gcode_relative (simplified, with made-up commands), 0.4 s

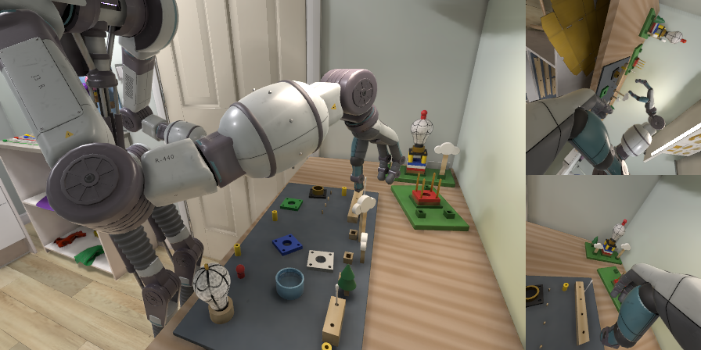R 717 -39 121, 1 -1 -100, 73 68 0, 66, tips 22 15 153, 30 101 155, 6 101 155. L 318 127 146, 30 -72 62, -69 29 66, 119, tips 21 14 152, 30 -130 154, 6 -130 154. Base. Camera 632 -689 415, -26 88 -40, 96 25 -7

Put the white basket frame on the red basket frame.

T1 G91 G1 X-47.2 Y-56.5 Z-11.2 A0.0 B0.4 C16.5 S66.0
